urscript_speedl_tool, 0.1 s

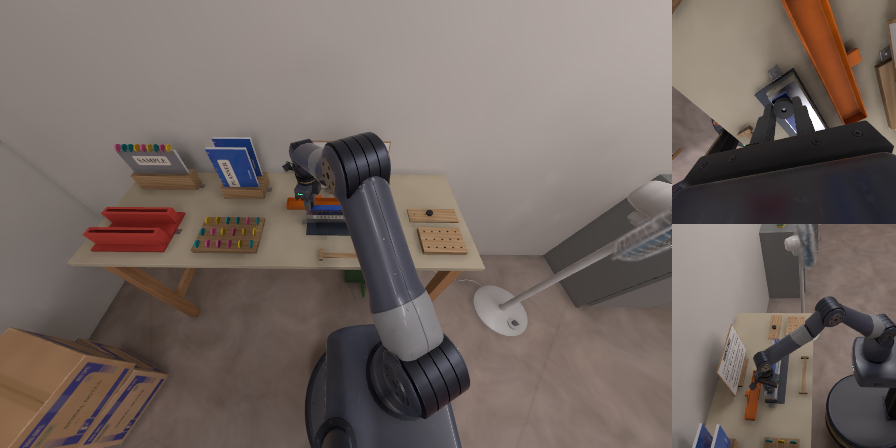R -97 616 572, 0 100 0, 30 0 95, 26. Base. Head 0 52. Camera 723, 0 79 61, 100 0 0

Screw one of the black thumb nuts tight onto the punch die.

speedl(in_tool([0.000, 0.000, 0.000, 0.00, 0.00, 1.63]), a=5)
rq_move(216)
set_base([0.000, 0.000, 0.00])
set_head([0.00, 0.00])
